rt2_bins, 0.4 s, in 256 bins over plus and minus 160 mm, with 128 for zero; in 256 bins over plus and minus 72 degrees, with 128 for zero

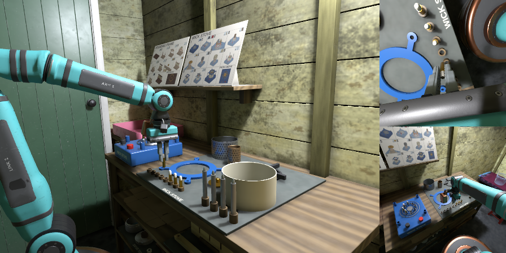R 462 -73 101, 0 0 -100, -98 18 0, 11. Camera 25 -885 391, 56 81 -18, 82 -58 -4

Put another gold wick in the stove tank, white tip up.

0 143 193 150 128 128 128 237
